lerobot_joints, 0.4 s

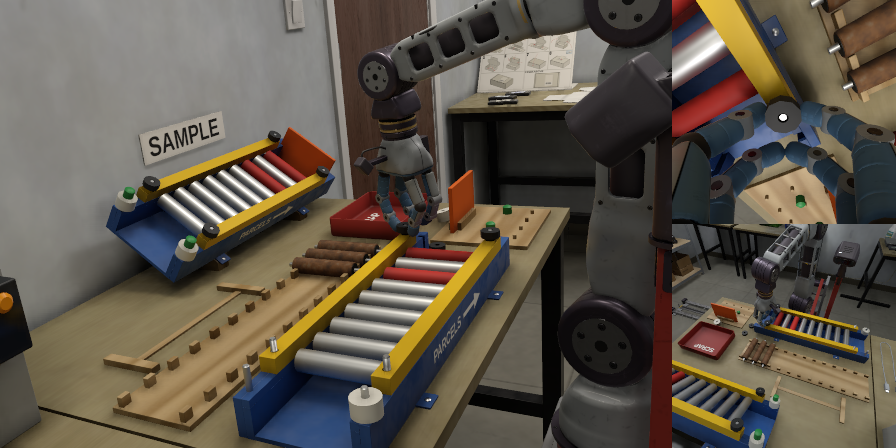R joints 13 -8 116 -5 74 15, 626 -100 88, -4 -8 -100, 89 -45 0, 23, tips 18 -20 147, 18 19 146, -18 8 143, -18 -7 143. Torso joints 59. Camera 205 887 434, 48 -83 -30, -88 -47 -10
{"j1.pos": 13.0, "j2.pos": -8.0, "j3.pos": 115.7, "j4.pos": -5.5, "j5.pos": 73.6, "j6.pos": 15.4, "grip.pos": 18, "thumb_x.pos": 18.5, "thumb_y.pos": -19.7, "thumb_z.pos": 146.7, "index_x.pos": 18.4, "index_y.pos": 19.3, "index_z.pos": 146.1, "middle_x.pos": -18.4, "middle_y.pos": 7.9, "middle_z.pos": 142.9, "ring_x.pos": -18.4, "ring_y.pos": -7.3, "ring_z.pos": 142.7, "t1.pos": 59.3}

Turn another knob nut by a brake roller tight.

{"j1.pos": 13.8, "j2.pos": -7.3, "j3.pos": 115.1, "j4.pos": -2.1, "j5.pos": 77.2, "j6.pos": 68.0, "grip.pos": 6, "thumb_x.pos": 18.4, "thumb_y.pos": -11.7, "thumb_z.pos": 144.7, "index_x.pos": 18.4, "index_y.pos": 11.4, "index_z.pos": 144.1, "middle_x.pos": -18.4, "middle_y.pos": 10.1, "middle_z.pos": 143.9, "ring_x.pos": -18.4, "ring_y.pos": -9.4, "ring_z.pos": 143.7, "t1.pos": 59.3}
